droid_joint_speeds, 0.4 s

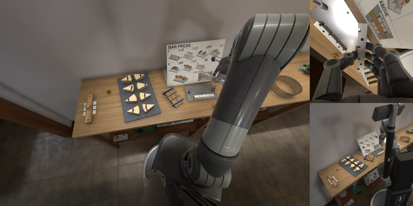R joints -12 33 -23 94 -2 63 -22, 646 -56 132, 4 -1 -100, 98 -19 5, 15, tips 0 -21 176, 30 18 178, 0 18 178, -30 18 178. Torso joints 784. Base. Camera 1 178 755, 44 16 -88, 34 -94 0

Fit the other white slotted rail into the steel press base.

[0.02, -0.06, 0.30, 0.05, -0.13, -0.06, -0.71, 1.00, 0.000, 0.000, 0.000, 0.000, 0.000, 0.000, 0.000, 0.000, 0.000, 0.000, 0.000, 0.000, 0.000, 0.000, 0.000, 0.000]
